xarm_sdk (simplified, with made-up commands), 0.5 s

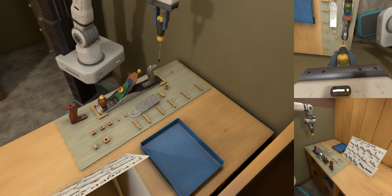R 530 15 1134, 1 -1 -100, -99 12 -1, 31. Camera 893 -594 1510, -38 54 -75, 81 58 1
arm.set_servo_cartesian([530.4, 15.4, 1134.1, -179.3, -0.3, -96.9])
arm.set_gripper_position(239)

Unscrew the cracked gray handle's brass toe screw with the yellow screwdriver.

arm.set_servo_cartesian([546.1, -49.9, 1065.6, -179.5, 0.3, -162.3])
arm.set_gripper_position(166)
